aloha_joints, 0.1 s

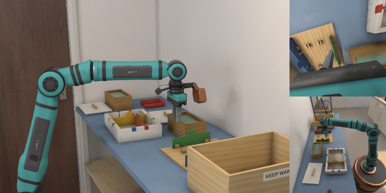R joints 2 11 80 0 89 -19, 769 -27 142, -1 0 -100, -29 96 0, 27. Base. Camera 521 -1769 703, 6 97 -25, 100 -7 -3
[0.038, 0.191, 1.400, 0.002, 1.552, -0.337, 0.25, 0.000, 0.000, 0.000]

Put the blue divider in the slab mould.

[0.122, 0.276, 1.286, 0.004, 1.576, -0.432, 0.25, 0.000, 0.000, 0.000]
